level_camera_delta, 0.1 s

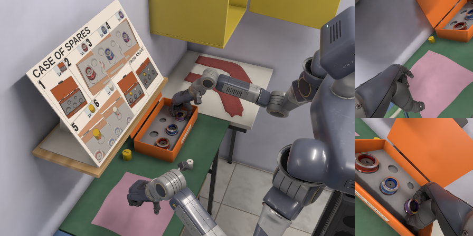R 22 1088 1203, 0 100 0, -98 0 21, 30, tips 14 16 124, 15 78 125, 6 44 72, -10 41 63, -22 40 56. L -93 1016 695, 1 100 0, 80 0 -60, 49, tips 15 -3 125, 15 -90 125, 6 -43 74, -10 -40 66, -21 -39 60. Base. Camera 1132, 1 68 74, 100 -1 0

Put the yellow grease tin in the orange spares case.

R499487499500500500502t500498500i500502500m500500502r500500502l500500502 L500500500t500500500i500500500m500500500r500499499l500500500 B500500500
